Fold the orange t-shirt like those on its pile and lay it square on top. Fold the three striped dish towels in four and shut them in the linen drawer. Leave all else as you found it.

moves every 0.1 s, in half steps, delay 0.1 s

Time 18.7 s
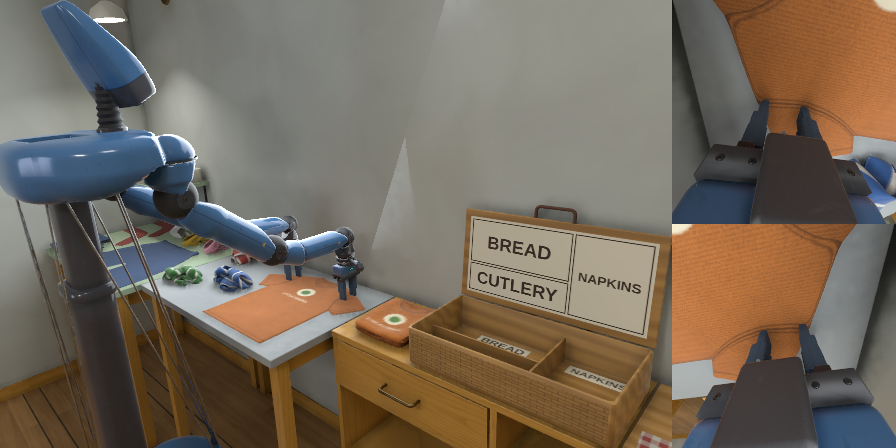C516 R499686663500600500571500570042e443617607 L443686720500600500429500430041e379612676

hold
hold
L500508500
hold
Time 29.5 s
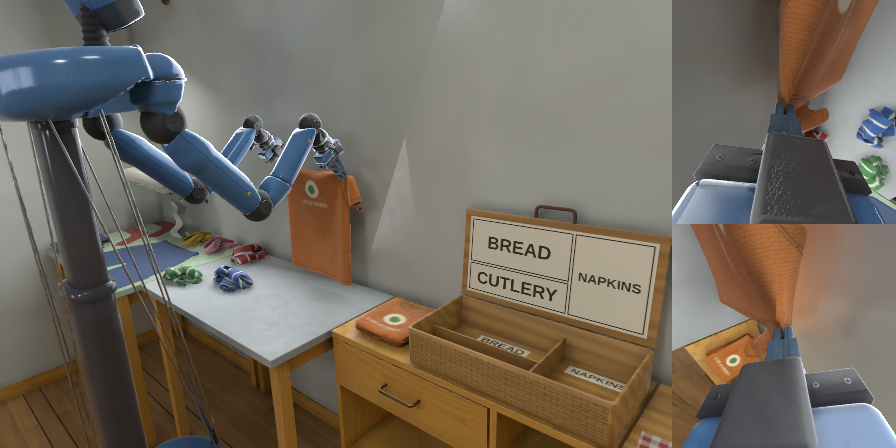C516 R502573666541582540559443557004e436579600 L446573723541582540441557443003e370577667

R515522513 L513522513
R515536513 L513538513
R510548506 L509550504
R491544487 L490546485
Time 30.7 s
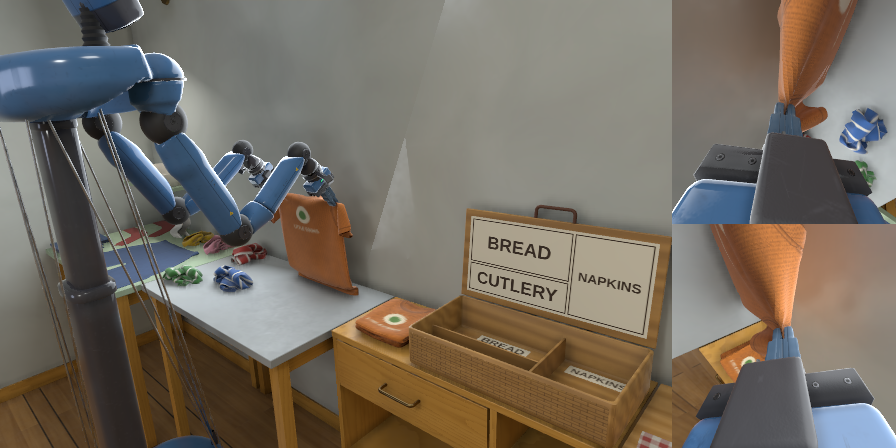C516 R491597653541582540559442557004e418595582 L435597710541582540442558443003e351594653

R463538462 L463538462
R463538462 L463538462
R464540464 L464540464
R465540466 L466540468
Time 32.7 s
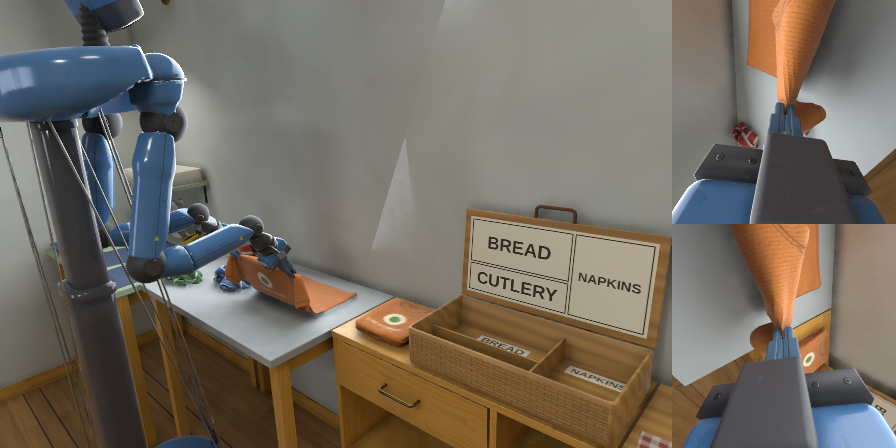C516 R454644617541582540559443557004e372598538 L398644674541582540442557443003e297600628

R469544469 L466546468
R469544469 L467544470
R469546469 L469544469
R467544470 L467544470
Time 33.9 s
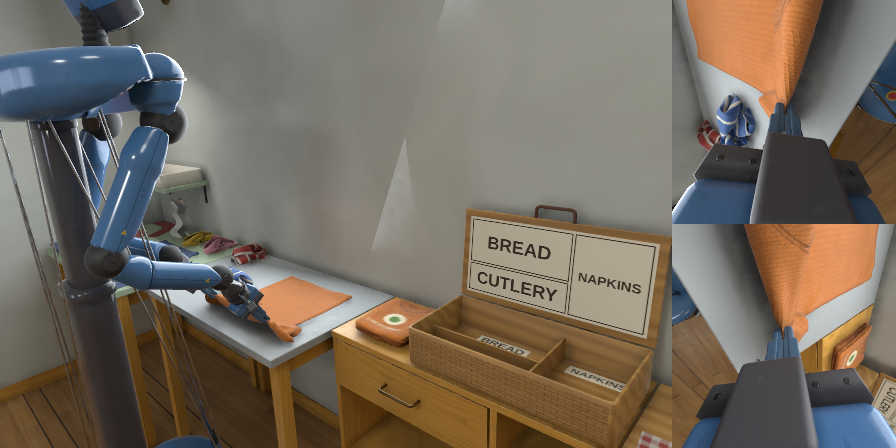C516 R432673595541582540559442557004e356588524 L376673653541582540442558443003e279594639

R498504496
hold
hold
hold
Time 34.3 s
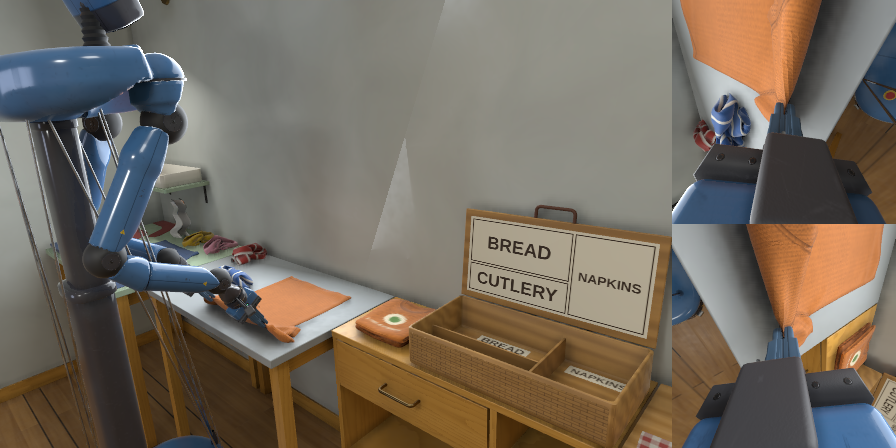C516 R432674594541582540559443557004e355588524 L376674652541582540441557443003e279594640

hold
hold
R501498502
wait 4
R499506498498500501500 L497506499
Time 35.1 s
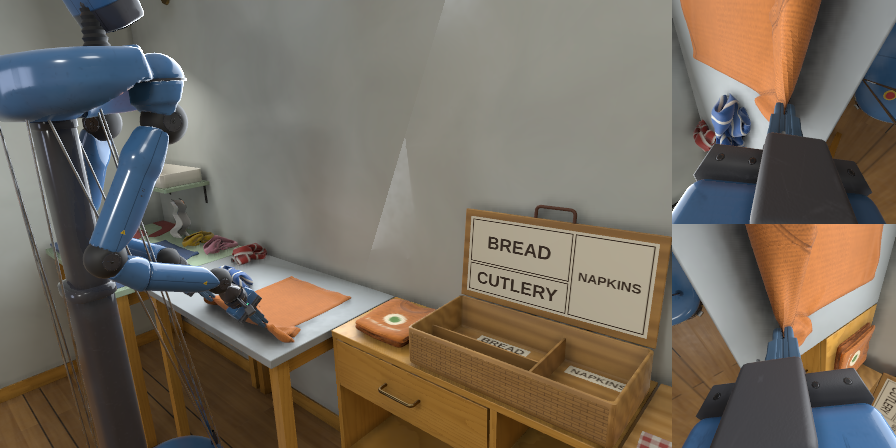C516 R432674595541582540559442557004e356588524 L376674652541582540441557443003e279594640

R498512496 L496514497498500501500
R496520496498500501500 L496520496497500504500
R495522494496500502500 L496522496497500504500
R496520496497500504500 L496520497
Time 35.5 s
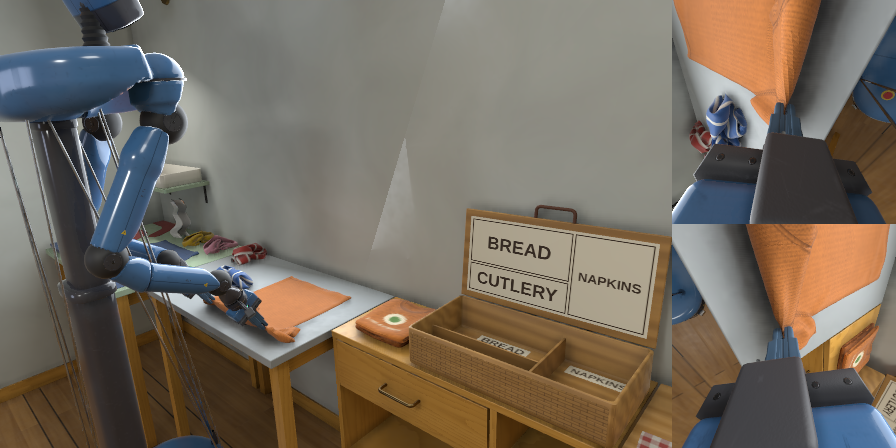C516 R431677594540583539559444558004e357589524 L375678651540583539441556442003e280595640

R498514496499500503532 L496512497498500501532
L497506499
hold
hold
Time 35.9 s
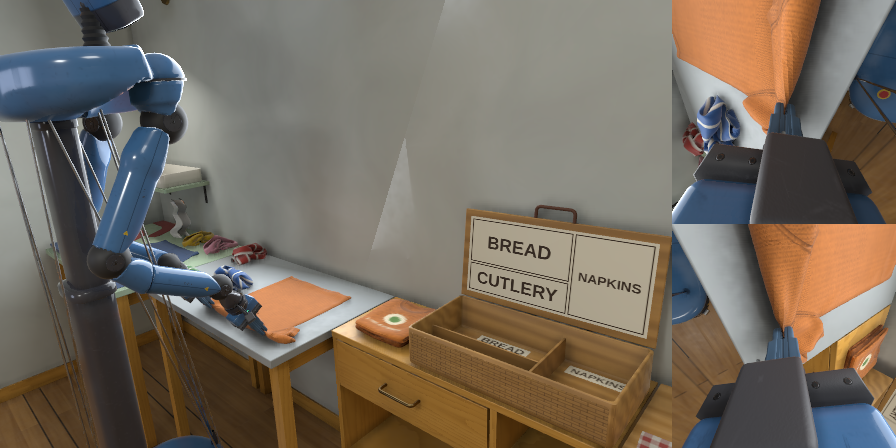C516 R431680593539584538560446559004e357589525 L374680651539584538440554441017e281595639

hold
R500500500
hold
hold
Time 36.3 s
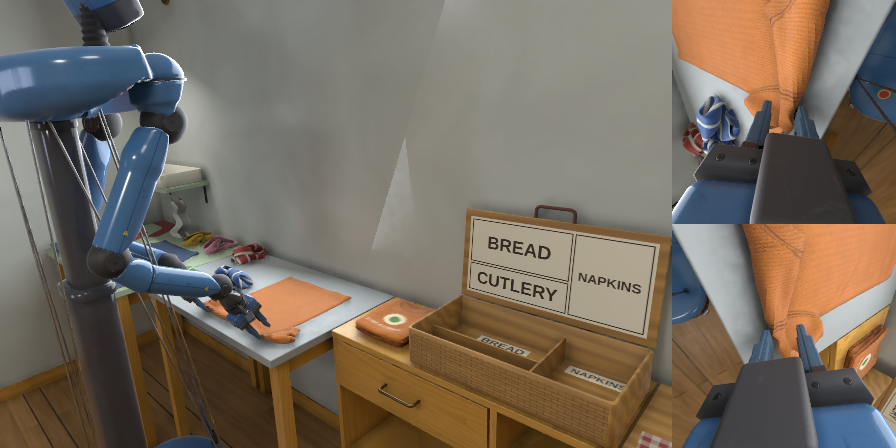C516 R431680593539584538560445559036e357589525 L374680651539584538440555441035e281595639

hold
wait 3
R499480498494500505503 L499480498495500507503
R496458497488500512505 L498458496488500512505
R497442499482500518500 L499442498482500518500
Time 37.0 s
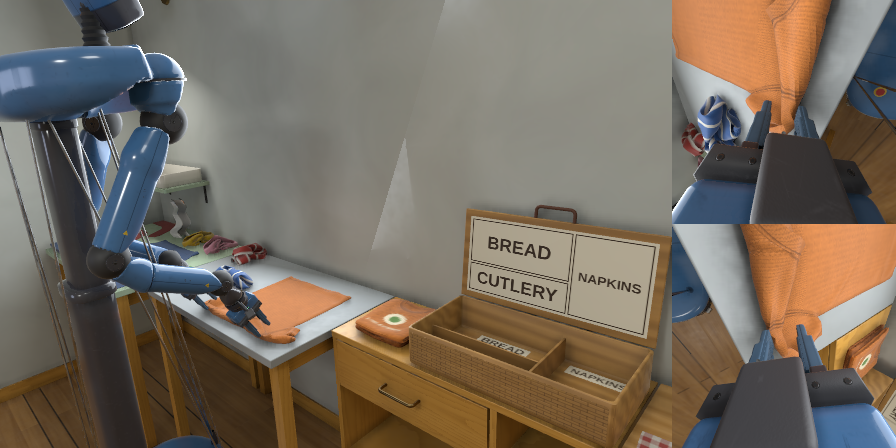C516 R430677593537586535561449560036e357589525 L374677651536586535438551440035e280595639

R501432502478500522500 L501432502478500524500
R509430509475500526500 L509430509477500525500
R516436514477500525500 L516436514477500525500
R517454516481500521500 L517454516481500521500
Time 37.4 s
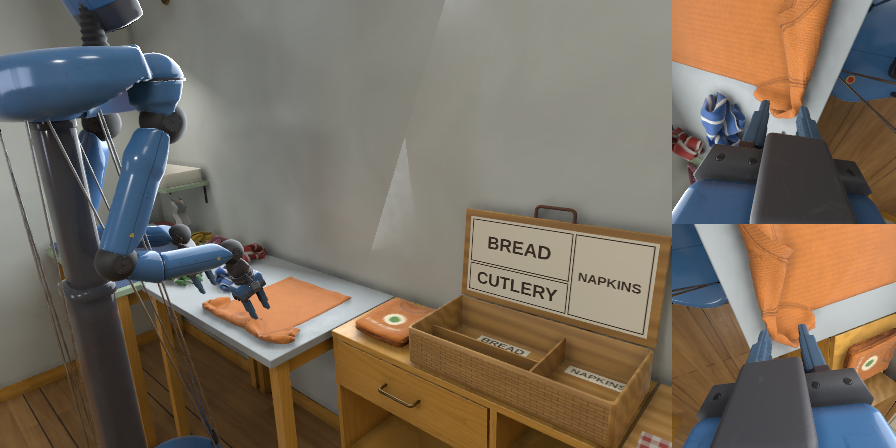C516 R431662594521596520568471567041e361591527 L375662651521596520432529433040e282596631

R516470514487500513500 L515470513487500513500
R508484507493500508500 L508486507493500508500
hold
L497498499
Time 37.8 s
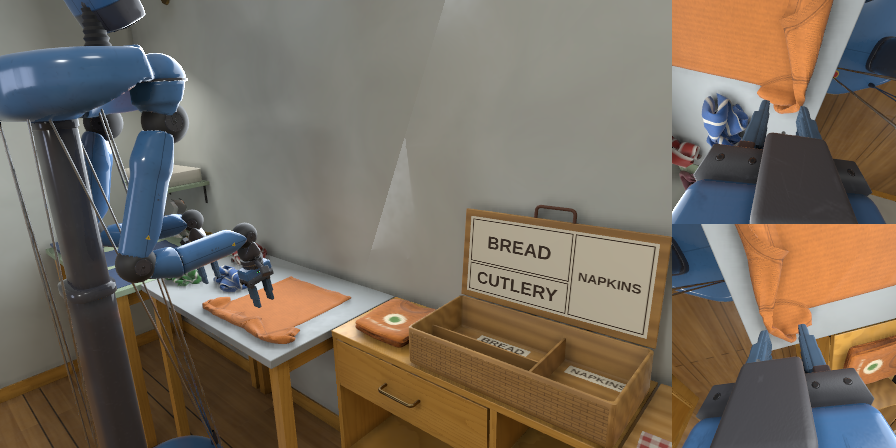C516 R434656596512599512570483569041e368596534 L378657654512599511429517431040e293599628

hold
hold
hold
R502502504 L501502502
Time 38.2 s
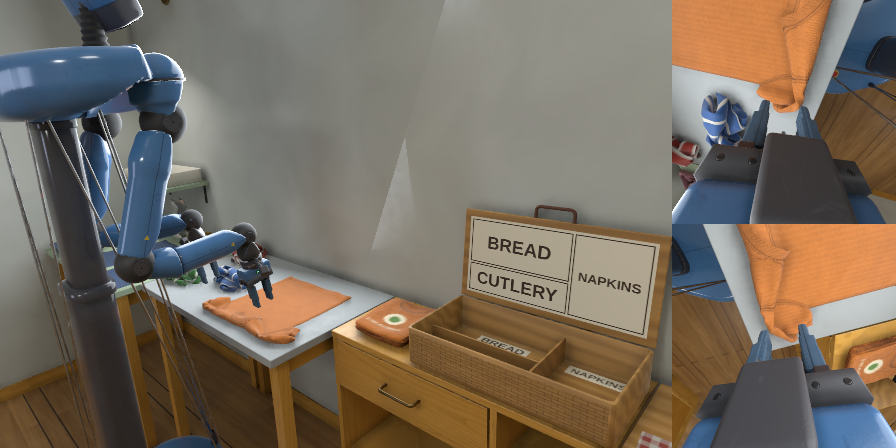C516 R433656596512598512570483569041e368596534 L377656654512599512429517431040e292599628

R502502504 L501502502
hold
R499500498
hold
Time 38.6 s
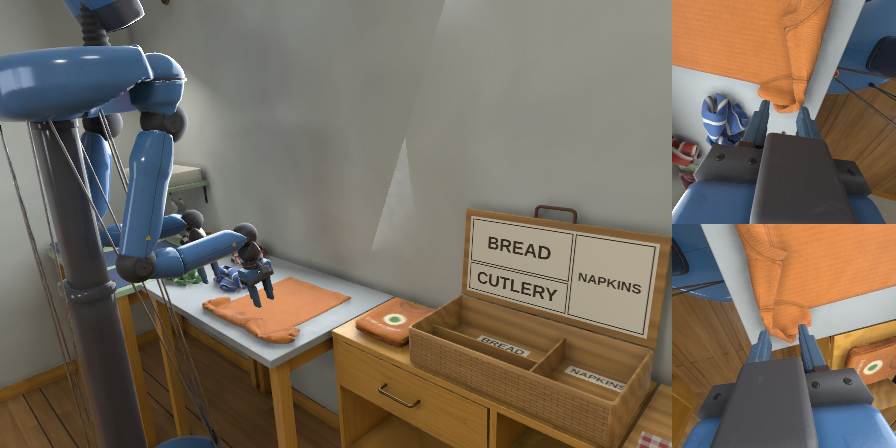C516 R434656597512598512570483569041e368596534 L377657654512599512429517431040e293599628

hold
R492506511498500501500 L512506492498500501500
R483516524496500504497 L524514481497500504497
R475526535495500507500 L536524473495500507500
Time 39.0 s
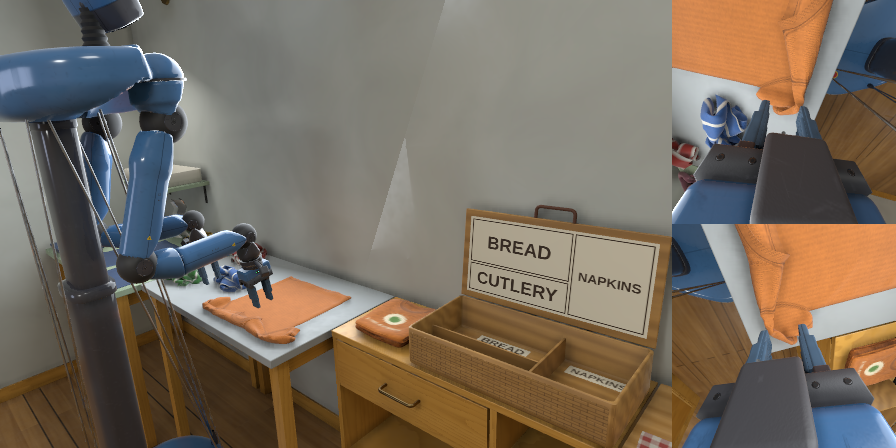C516 R432658599511599510571485569041e371597534 L380658652511599511429515431040e295600629

R472532543493500508500 L540534469493500508500
R469538542491500509500 L540540469491500509500
R472544538492500511500 L539544470491500509500
R474550533492500511500 L531548473489500510500
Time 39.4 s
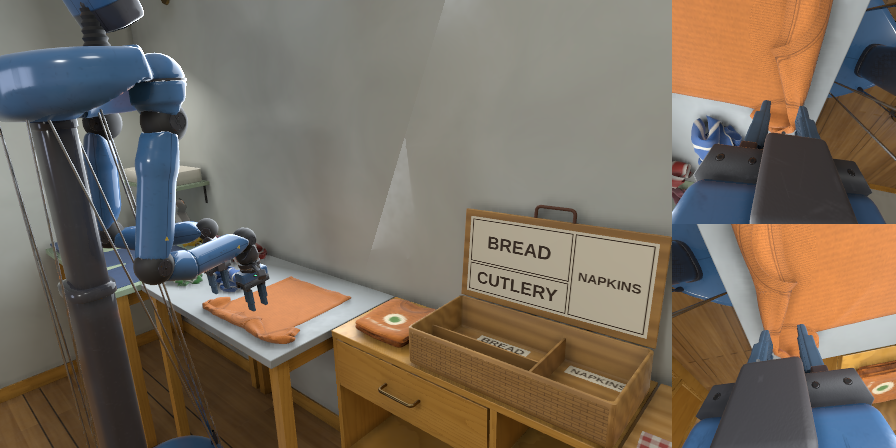C516 R426666607506600505571493570038e379599536 L388666646505600506429507430037e304602632

R478554527492500511500 L524554477490500507500
R483558520 L518558482493500504500
R487558513 L512558488
R490548507 L507546492500500500500
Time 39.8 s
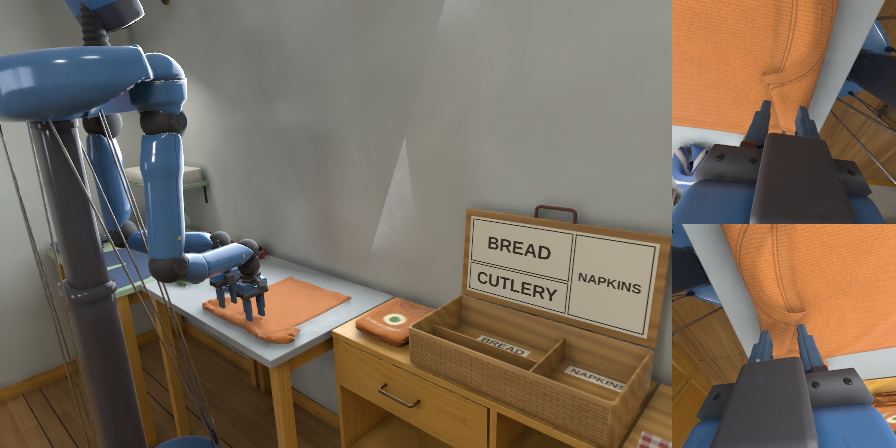C516 R422678612500600500572500570038e385601543 L393679641500600500428500430037e315603634

R496532504500500500497 L504532494
R498514501 L501516497
R499504498500500500496
L498500501500500500497
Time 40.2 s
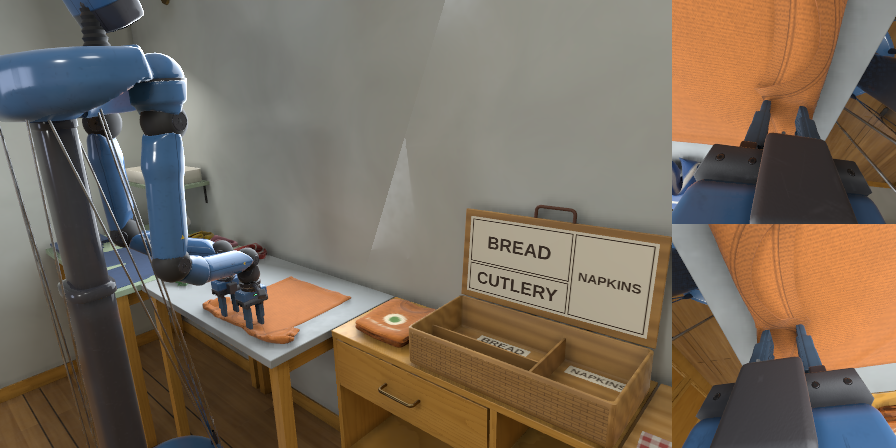C516 R421684613500600499572500570034e386602545 L394685640500600500428500430037e318603634

R500500500
hold
L500498500500500500508
R500500500500500500503
L500500500
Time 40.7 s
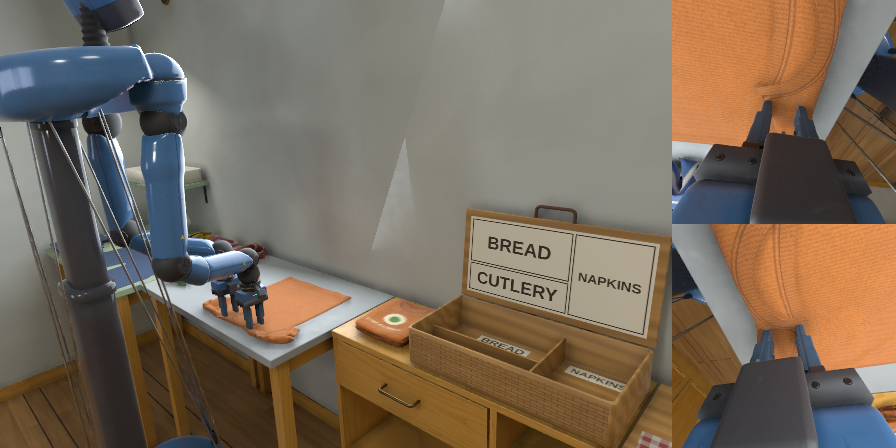C516 R421685613500600499572500570034e386602545 L394684640500600500428500430034e318603634

hold
hold
hold
hold
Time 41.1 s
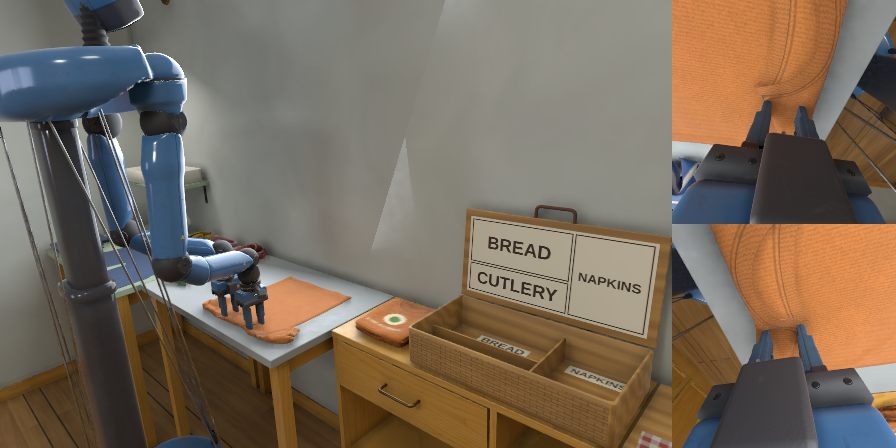C516 R421685613500600499572500570037e386602545 L394685640500600500428500430035e318603634

hold
hold
hold
R499498498
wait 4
R500502500
R500504500500500500492 L498502501500500500493
hold
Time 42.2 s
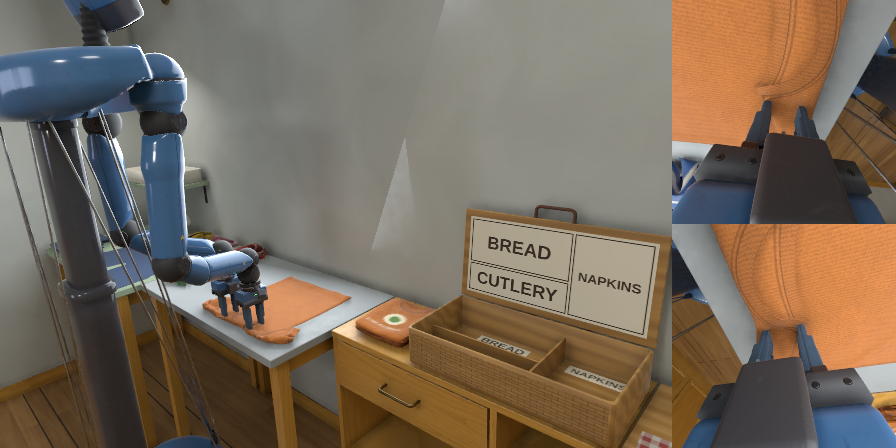C516 R421685613500600499572500570037e386602545 L394685640500600500428500430035e318603634

hold
hold
hold
hold
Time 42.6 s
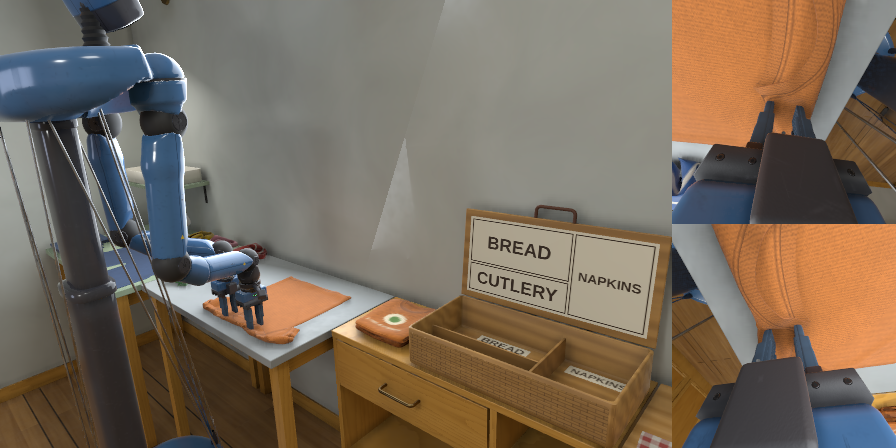C516 R421685613500600499572500570029e386602545 L393685640500600500428500430028e318603634

R500500500500500500493 L500500500500500500493
hold
hold
hold
R500500500500500500492 L502500499500500500492
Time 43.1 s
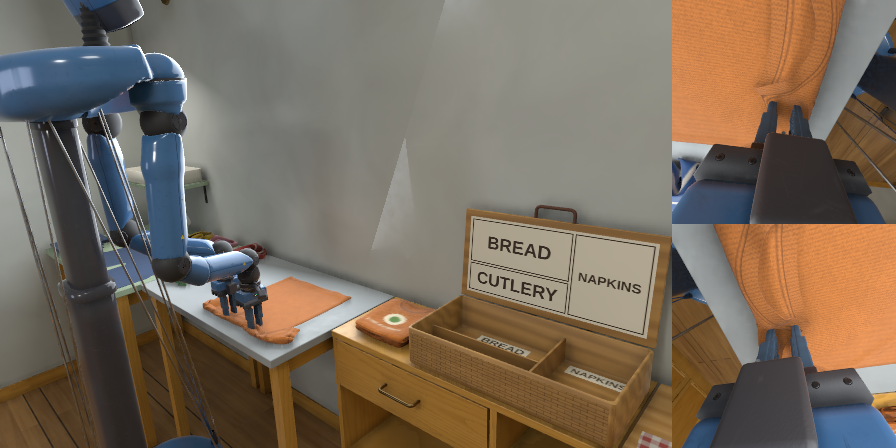C516 R421685613500600499572500570022e386602545 L393685640500600500428500430021e318603634

hold
hold
hold
R498500501500500500495 L498500501500500500495
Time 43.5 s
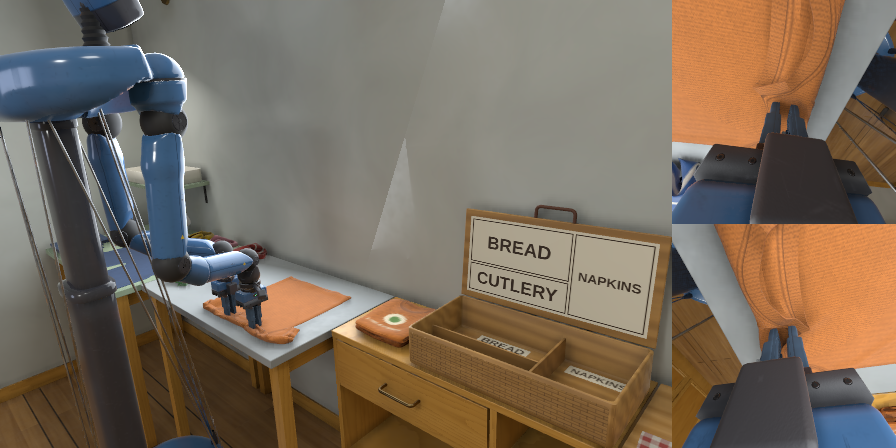C516 R421685613500600499572500570014e386602545 L394685640500600500428500430013e318603634

hold
hold
hold
R500500500500500500495 L499500498500500500495
hold
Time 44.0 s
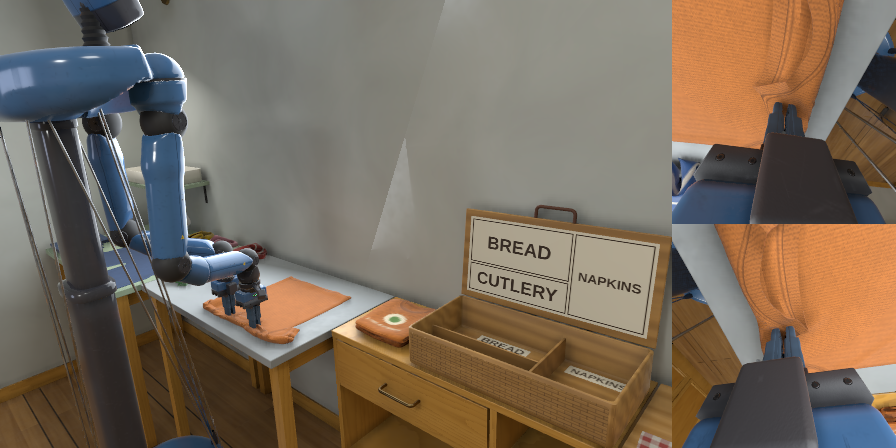C516 R420685613500600499572500570004e386602545 L393685640500600500428500430000e318603634

hold
hold
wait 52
R498492496504500498500 L499492498503500496500
R495484494508500494500 L496482496505500493500
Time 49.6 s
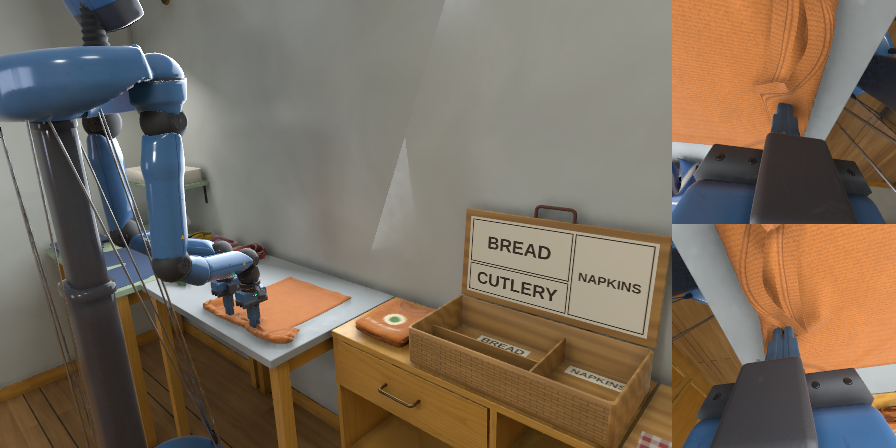C516 R420684613501600500572499570003e386601544 L393684640501600501428501430000e317603634

R491476491511500490500 L491474491509500491500
R488472490512500488500 L490472489512500488500
R491476491508500489500 L491476491510500488500
R493484495505500493500 L493484495505500493500
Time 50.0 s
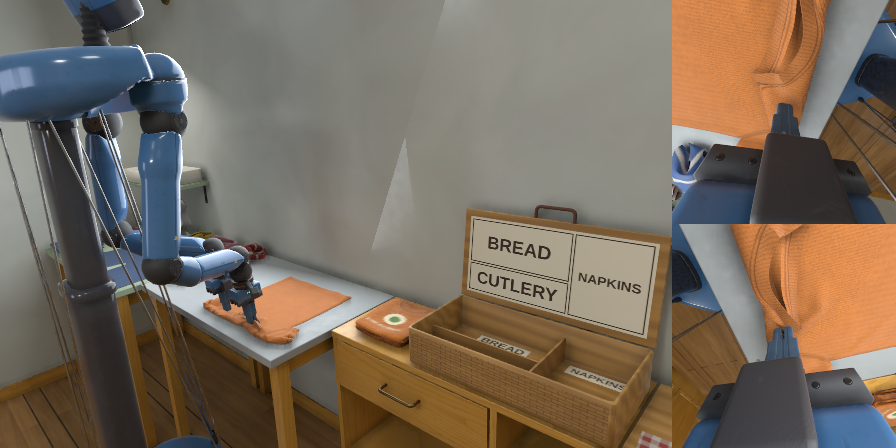C516 R418679611509599508571488569003e383599535 L391679638509599508429512431000e309602634

R497492499 L496492497504500498500
hold
hold
hold
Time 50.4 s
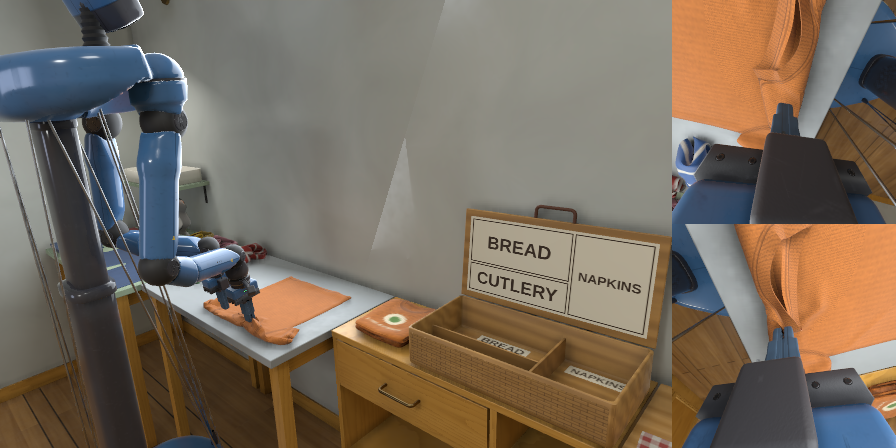C516 R418678611510599509571487569003e383599534 L391678638510599510429514431000e307602634

L502504504496500504534
L505506506492500506500
L504504504496500504500
hold
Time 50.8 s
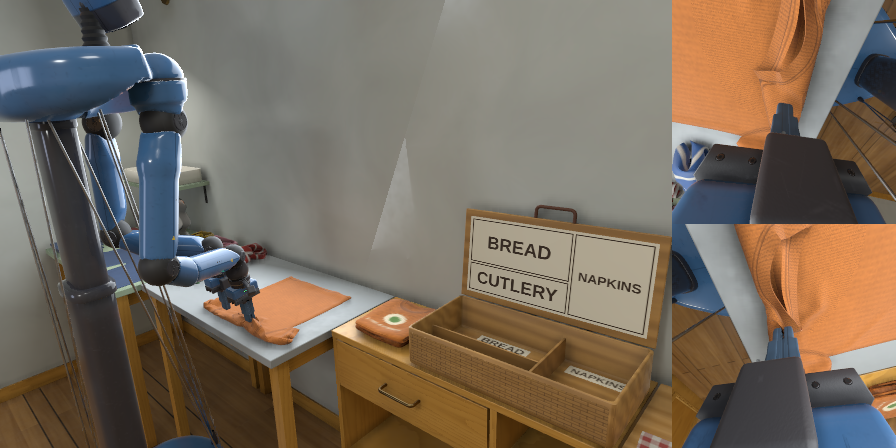C516 R418678610510599509571487569003e383599534 L392679639507600506429509430000e310602634

hold
L501500502498500501500
L504508504492500506500
L505516506488500512500
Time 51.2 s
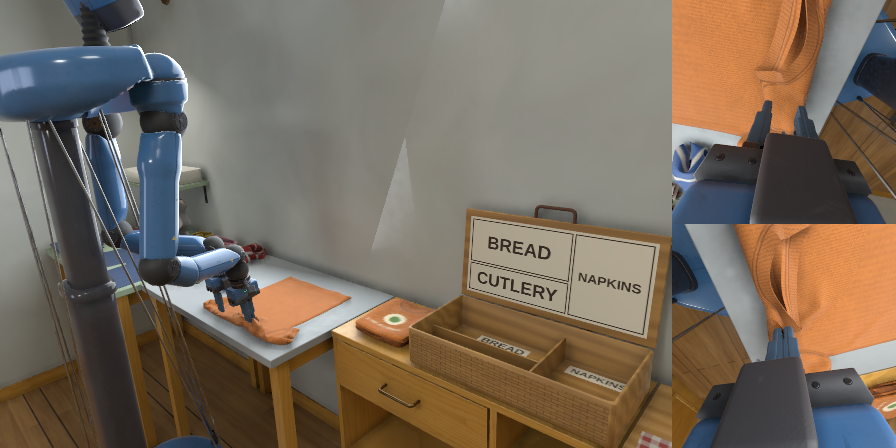C516 R418678610510599509571487569003e383599534 L392679639505600505429507430034e310602634

L504522504492500511500
R502500499 L503526501
L500522500
L498514501
